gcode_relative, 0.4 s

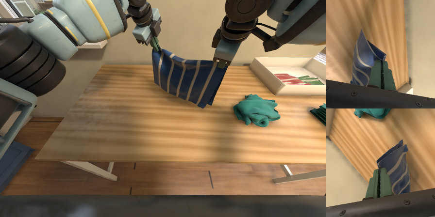R 576 -207 1057, 43 -26 -86, -73 47 -50, 3. L 727 29 1052, 42 -27 -87, 72 -48 50, 3. Base. Head 0 50. Camera 210 0 1247, 64 0 -77, 0 -100 0

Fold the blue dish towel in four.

T1 G91 G1 X-17.2 Y7.3 Z-23.9 A-0.3 B-0.8 C0.0 S5.4
T2 G91 G1 X-15.2 Y11.6 Z-22.5 A-0.7 B-0.8 C0.0 S0.0
